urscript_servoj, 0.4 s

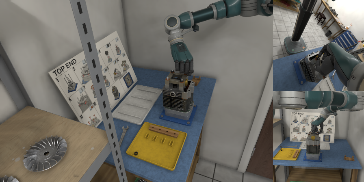R joints 84 56 -96 81 127 -90 -107, 472 -246 1003, -5 4 -100, -63 78 6, 5, tips 18 33 106, 18 62 108, 6 43 74, -10 40 66, -21 40 59. Torso joints 784. Base. Camera 307 493 1443, 41 -72 -57, -90 -43 -10
servoj([1.4617, 0.9827, -1.6784, 1.4193, 2.2147, -1.5728, -1.8734])
rq_move(242)
set_thumb([0.018, 0.033, 0.106])
set_index([0.018, 0.062, 0.108])
set_middle([0.006, 0.043, 0.074])
set_ring([-0.010, 0.040, 0.066])
set_little([-0.021, 0.040, 0.059])
set_torso([0.784])
set_base([0.000, 0.000, 0.0000])

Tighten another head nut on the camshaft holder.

servoj([1.4707, 1.0212, -1.7003, 1.4565, 2.2331, -1.4932, -1.8043])
rq_move(251)
set_thumb([0.018, 0.036, 0.104])
set_index([0.019, 0.055, 0.106])
set_little([-0.022, 0.040, 0.059])
set_torso([0.786])
set_base([0.000, 0.000, 0.0002])
